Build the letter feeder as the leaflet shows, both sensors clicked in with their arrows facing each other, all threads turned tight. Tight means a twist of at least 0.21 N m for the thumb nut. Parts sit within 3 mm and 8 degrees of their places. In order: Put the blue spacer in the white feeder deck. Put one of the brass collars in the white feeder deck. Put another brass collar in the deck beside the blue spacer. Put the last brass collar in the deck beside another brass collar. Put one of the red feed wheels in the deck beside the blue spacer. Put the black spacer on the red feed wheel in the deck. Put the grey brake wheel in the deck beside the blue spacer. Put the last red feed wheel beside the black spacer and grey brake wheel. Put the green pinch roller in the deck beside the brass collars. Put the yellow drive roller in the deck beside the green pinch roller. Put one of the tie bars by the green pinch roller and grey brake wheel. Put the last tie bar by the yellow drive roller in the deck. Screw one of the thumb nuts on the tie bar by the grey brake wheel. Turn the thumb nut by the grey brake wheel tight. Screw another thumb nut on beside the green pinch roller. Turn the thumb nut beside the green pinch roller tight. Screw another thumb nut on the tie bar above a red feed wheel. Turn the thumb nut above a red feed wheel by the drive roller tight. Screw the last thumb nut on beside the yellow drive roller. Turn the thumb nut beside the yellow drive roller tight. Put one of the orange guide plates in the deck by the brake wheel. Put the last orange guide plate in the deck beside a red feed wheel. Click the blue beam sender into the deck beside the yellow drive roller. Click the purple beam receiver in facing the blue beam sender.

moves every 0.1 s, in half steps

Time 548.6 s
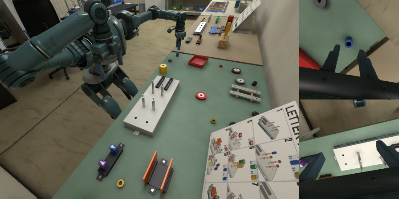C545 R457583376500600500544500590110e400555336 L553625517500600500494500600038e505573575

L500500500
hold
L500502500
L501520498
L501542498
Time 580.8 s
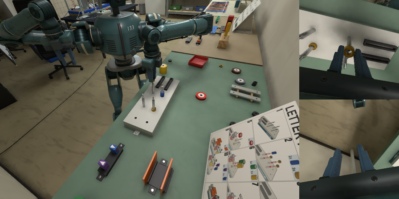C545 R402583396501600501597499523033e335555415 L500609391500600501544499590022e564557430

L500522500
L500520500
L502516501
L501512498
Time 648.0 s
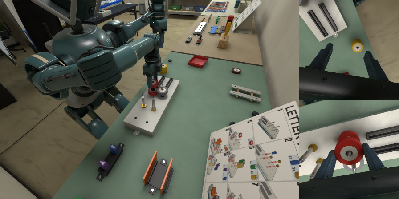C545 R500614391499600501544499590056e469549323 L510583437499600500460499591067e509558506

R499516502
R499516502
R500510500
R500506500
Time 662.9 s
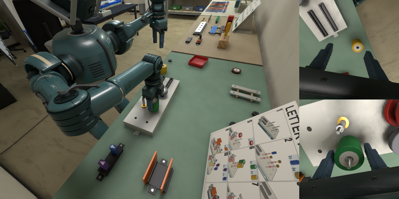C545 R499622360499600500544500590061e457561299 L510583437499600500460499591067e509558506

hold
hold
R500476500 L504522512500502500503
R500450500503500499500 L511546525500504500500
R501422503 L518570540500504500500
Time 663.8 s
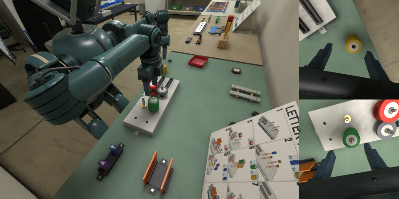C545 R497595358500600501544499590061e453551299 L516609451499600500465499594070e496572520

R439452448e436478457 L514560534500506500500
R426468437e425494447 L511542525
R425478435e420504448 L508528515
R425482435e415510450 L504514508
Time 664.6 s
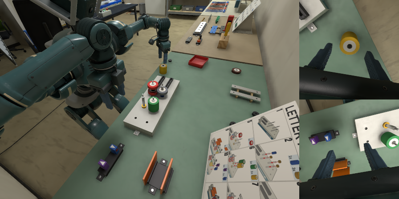C545 R466586331500600501544499590061e418552281 L517617456499600500467499594070e489575524

R425488435
R435488442
R448492455
R464494469
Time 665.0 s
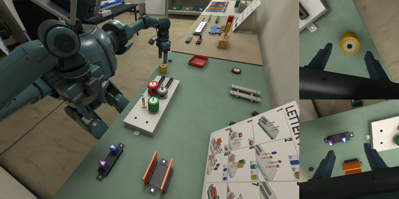C545 R453584320500600501544499590061e400558277 L517617456499600500467499594070e489575524

R477496480
R489498490
hold
hold
hold
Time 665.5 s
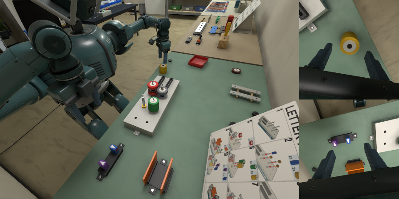C545 R451583319500600501543499590061e397559277 L517617456499600500467499594070e489575524

L507526504500502500500
L512548508
L509546510
L503530503
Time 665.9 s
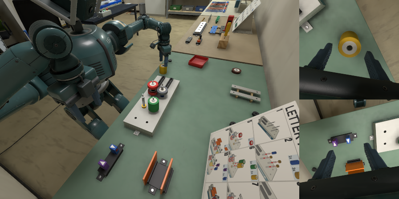C545 R451583319500600501544500590061e397559277 L519624457499600500468499595070e488576525

L500528500
L501532498
L500536500
L500534500
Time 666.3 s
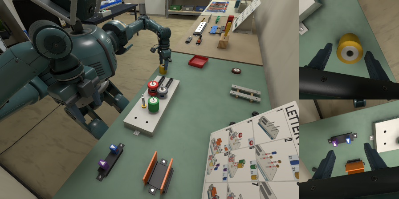C545 R451583319500600501544500590061e397559277 L519631457499600500468499595070e488576525

L500526500
L500514500
L500506500
hold
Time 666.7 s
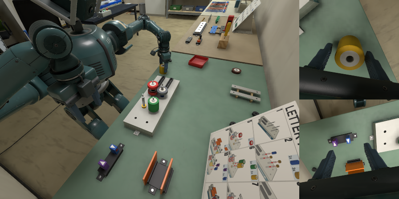C545 R451583319500600501544500590061e397559277 L519635457499600500468499595070e488576525

hold
L500500500
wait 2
L500500500500500500460
L498500499500500500460
L497500501500500500460
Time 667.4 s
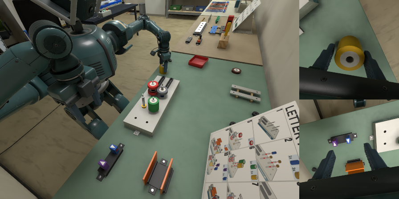C545 R451583319500600501544500590061e397559277 L519635457499600500468499595055e488576525

L499500502500500500460
L500500500500500500460
L500500500500500500490
L500500500500500500490
L500500500500500500490
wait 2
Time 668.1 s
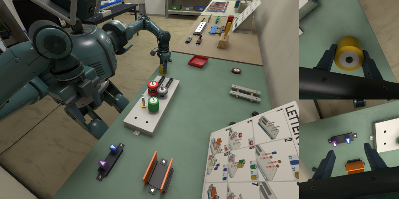C545 R451583319500600501544500590061e397559277 L519635457499600500468499595052e487576525

L500474500
L500444500498504499500
L499414497498512499500
L496398492500518500500
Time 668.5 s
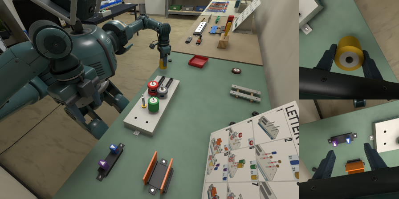C545 R451583319500600501544500590061e397559277 L519622457499600499473500596052e487576525

L494390481502520501500
L491392465502522501500
L484408442500522500500e569466452
L478426421500520500500e578450438
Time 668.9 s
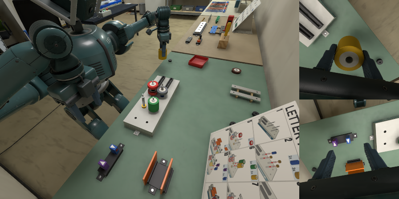C545 R451583319500600501544500590061e397559277 L516601448500600500488500599052e498571519

L476448403500520500500
L472468394499522502500
L470486389499522502500
L470496389500522500500e564458397
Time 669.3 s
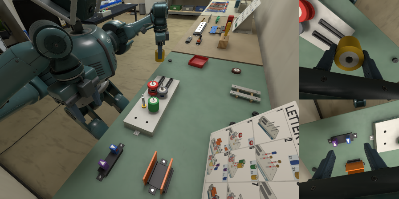C545 R451583319500600501544500590061e397559277 L511595429499600501502499600052e514560501

L471502387498522499500e553460391
L471502387497522501500e544466388
L469504386497522501500e538474382
L471504387498520499500e528480381
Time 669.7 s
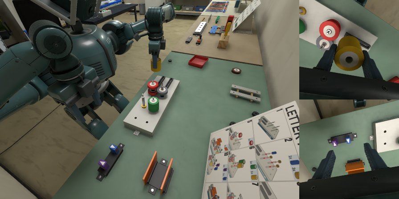C545 R451583319500600501544500590061e397559277 L504596402499600501520499598052e524553477

L471504387498520499500e517482379
L473504387497522501500e506486382
L471504387497522501500
L472502389498520499500
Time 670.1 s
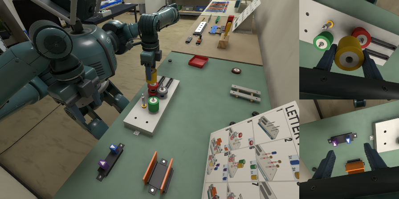C545 R451583319500600501544500590061e397559277 L498597379499600501534500594052e526550451

L477502406498518499500
L481502424498514499500
L488502447498510499500
L493502464498506499500
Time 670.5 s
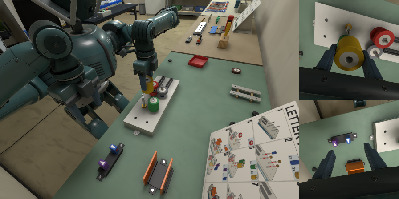C545 R451583319500600501544500590061e397559277 L494597365499600500542500591052e523550434

L498500482
L500500494500502500500
hold
hold
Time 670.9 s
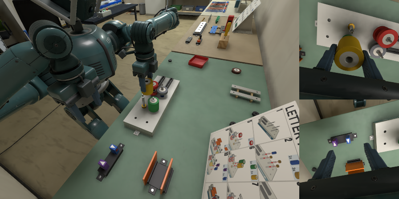C545 R451583319500600501544500590061e397559277 L494597363499600500544500590052e523550432

L489506509
L476514515502500501500
L471518516
L475518513
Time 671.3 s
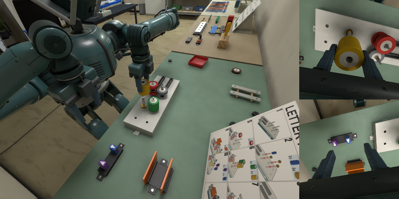C545 R451583319500600501544500590061e397559277 L490600365499600501544500590052e523551432

L485516508
L494516504
L500518500
L502520501e501504503
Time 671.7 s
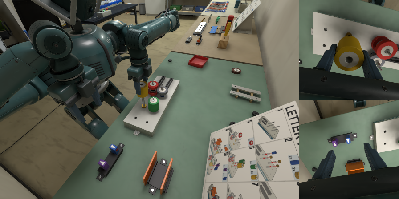C545 R451583319500600501544500590061e397559277 L488604366499600501544500590052e523552432

L500520500
L500518500
L500516500
L500512500
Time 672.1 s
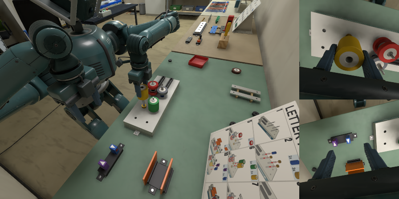C545 R451583319500600501544500590061e397559277 L488608366499600501544500590052e524553432

L500510500
L500508500
L500506500
hold
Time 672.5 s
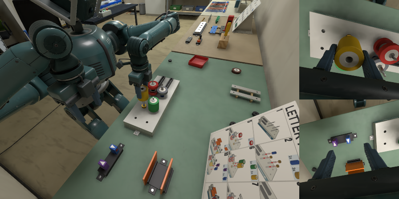C545 R451583319500600501544500590061e397559277 L488610366499600501544500590052e524554432

hold
hold
L500514500
L500528500
L500536500
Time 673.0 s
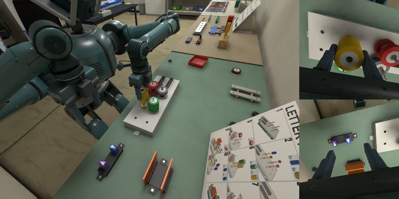C545 R451583319500600501544500590061e397559277 L488612366499600501544499590052e524556432

L501538498
L500538500
L500534500
L500526500
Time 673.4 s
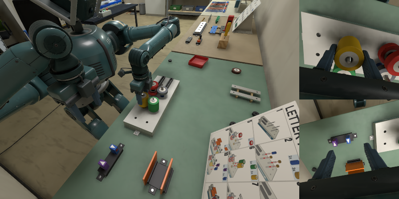C545 R451583319500600501544500590061e397559277 L488620366499600501544499590052e525560431

L500514500
L500506500
L500504500
hold
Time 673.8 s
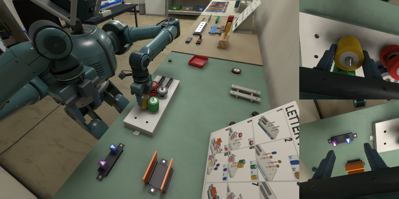C545 R451583319500600501544500590061e397559277 L488623366499600501544500590052e525561431

hold
hold
L500500500500498500510
hold
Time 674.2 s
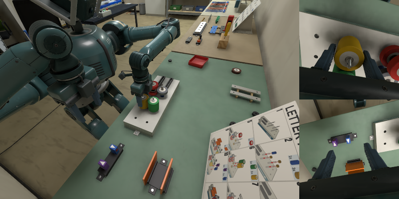C545 R451583319500600501544500590061e397559277 L488623366499600501543500590060e525561431

L500500500500500500500
hold
hold
hold
L500474500
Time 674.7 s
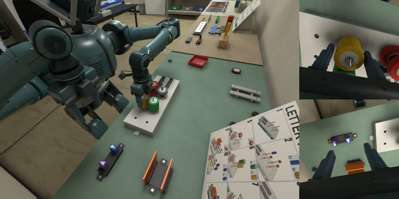C545 R451583319500600501544500590061e397559277 L488622366499600501544499590062e525561431

L500444500
L500414500
L500400500e487444508
L500406500
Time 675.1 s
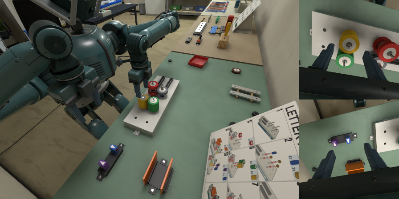C545 R451583319500600501544500590061e397559277 L488604366499600501544500590062e524553432

L499422502
L499446502
L500466500
L500484500
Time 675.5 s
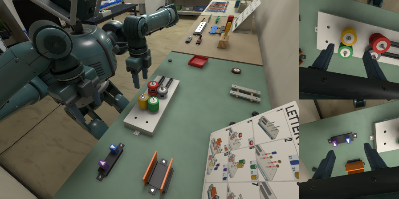C545 R451583319500600501544500590061e397559277 L488594366499600501543500590062e522547433

L500494500
hold
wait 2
B499502496
B497504488
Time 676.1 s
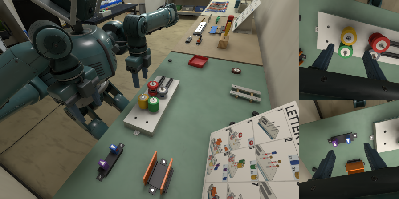C545 R451583319500600501544499590061e396559277 L488593366499600501544500590062e522547433

B495507479
B494510471
B492513462
B490515455
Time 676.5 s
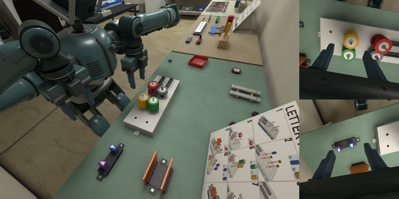C545 R443583321500600501551500586061e385559284 L484593365499600501551500586062e523547429

B488518447
B487520440
B487522435
B486524429
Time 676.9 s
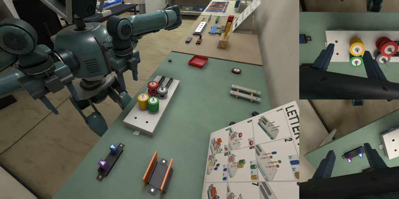C545 R427583327500600501565499576061e364559301 L475593364499600501565499576062e524547420

B484526425
B483528421
B483528419
B483529415
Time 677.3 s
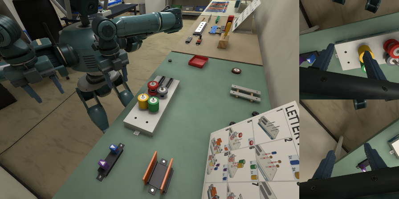C545 R409583339500600501579499562061e340559329 L464593365500600501579499562062e523547409

B483529415
B483530414
B483530416
B483529418
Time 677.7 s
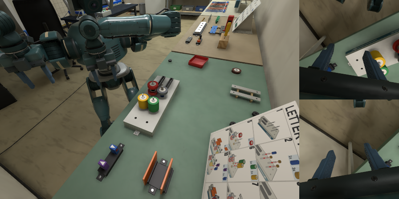C545 R392583357500600501591499540061e322559365 L451593369500600501591499541062e519547397

B483528419
B484526423
B485525426
B486523433
